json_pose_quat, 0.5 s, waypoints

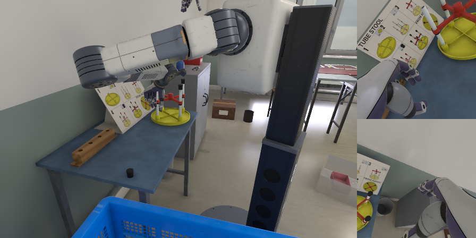R 544 -307 1373, 0 0 -100, 100 0 0, 96, tips 15 -12 123, 21 106 124, 4 106 125, -13 107 122, -28 104 102. L 434 101 929, 2 -1 -100, -97 23 -2, 40, tips 15 -19 125, 24 -74 125, 6 -75 125, -10 -40 66, -21 -39 59. Base. Camera -217 753 1273, 57 -71 -41, -78 -63 1
{"right": {"position": [0.544, -0.307, 1.373], "rotation": [0.000, -0.707, -0.707, 0.000], "gripper": 0.096, "thumb": [0.015, -0.012, 0.123], "index": [0.021, 0.106, 0.124], "middle": [0.004, 0.106, 0.125], "ring": [-0.013, 0.107, 0.122], "little": [-0.028, 0.104, 0.102]}, "left": {"position": [0.434, 0.101, 0.929], "rotation": [0.003, -0.622, 0.783, -0.011], "gripper": 0.040, "thumb": [0.015, -0.019, 0.125], "index": [0.024, -0.074, 0.125], "middle": [0.006, -0.075, 0.125], "ring": [-0.010, -0.040, 0.066], "little": [-0.021, -0.039, 0.059]}, "base": [0.000, 0.000, 0.000]}

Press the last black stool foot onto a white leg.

{"left": {"position": [0.371, 0.270, 0.846], "rotation": [0.002, -0.747, 0.664, 0.002], "ring": [-0.010, -0.040, 0.065], "little": [-0.022, -0.040, 0.059]}}
